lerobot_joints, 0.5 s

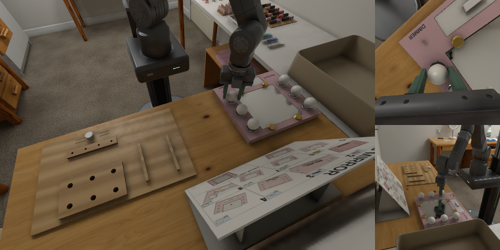R joints -35 44 101 0 35 65, 453 191 60, 0 0 -100, 51 86 0, 44. Torso joints 464. Base. Camera 858 -136 553, -56 19 -81, 36 93 -3
{"j1.pos": -34.6, "j2.pos": 44.3, "j3.pos": 100.5, "j4.pos": -0.2, "j5.pos": 35.1, "j6.pos": 65.2, "grip.pos": 40, "t1.pos": 464.0, "forward.pos": 0.0, "left.pos": 0.0, "turn_left.pos": 0.0}

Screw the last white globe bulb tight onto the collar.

{"j1.pos": -34.6, "j2.pos": 44.3, "j3.pos": 100.5, "j4.pos": -0.1, "j5.pos": 35.2, "j6.pos": -3.3, "grip.pos": 40, "t1.pos": 464.0, "forward.pos": 0.0, "left.pos": 0.0, "turn_left.pos": 0.0}
